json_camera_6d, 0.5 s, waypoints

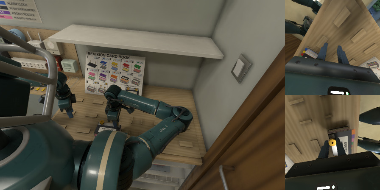R -141 149 756, -6 75 66, -9 65 -75, 24. L -377 95 743, -6 76 65, -35 -63 70, 32. Base. Camera 700, 6 -76 -65
{"right": {"position": [-0.141, 0.149, 0.756], "rotation": [0.994, 0.102, -0.030, -0.089, 0.651, -0.754], "gripper": 0.024}, "left": {"position": [-0.377, 0.095, 0.743], "rotation": [-0.935, 0.190, -0.299, -0.350, -0.627, 0.696], "gripper": 0.032}, "base": [0.000, 0.000, 0.000]}

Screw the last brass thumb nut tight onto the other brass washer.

{"right": {"position": [-0.141, 0.150, 0.757], "rotation": [0.996, 0.090, -0.017, -0.071, 0.646, -0.760], "gripper": 0.039}, "left": {"position": [-0.377, 0.095, 0.743], "rotation": [-0.939, 0.182, -0.291, -0.339, -0.629, 0.700], "gripper": 0.032}, "base": [0.000, 0.000, 0.000]}
